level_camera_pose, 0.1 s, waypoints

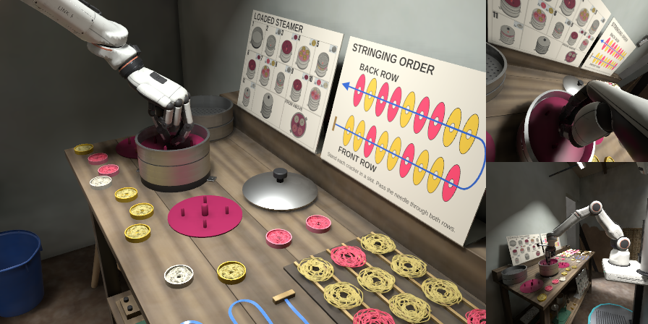R -194 497 1132, 1 100 0, 98 -1 -21, 5, tips 21 52 176, 33 77 178, 8 78 178, -14 61 80, -31 59 72. Base. Camera 613, -1 45 89, 100 1 0
R452624533501600500598499479005t500500500i500500500m500500500r500500500l500500500 B500500500

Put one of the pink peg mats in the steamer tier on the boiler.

R452626533501600500598499479000t501513496i499494498m500493497r499500500l501500500 B499499500
